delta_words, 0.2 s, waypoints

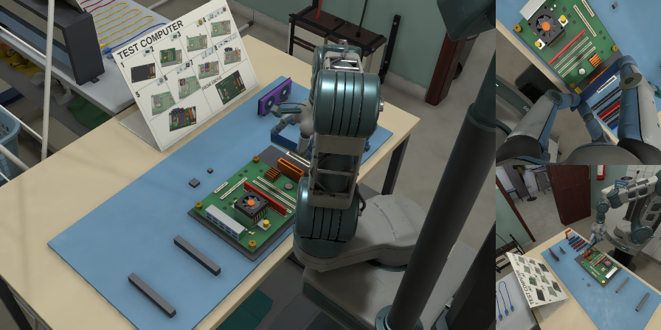R 151 890 912, -8 99 7, 61 -1 80, 0, tips 0 -8 156, 99 0 155, 0 10 157, -99 0 155. Base. Camera 1070, 0 72 70, 100 -1 0

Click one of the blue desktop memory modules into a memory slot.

R left 34 down 5 near 36 tipnear 1 open 1t500527480i500500500m500461466r500500500 B500500500
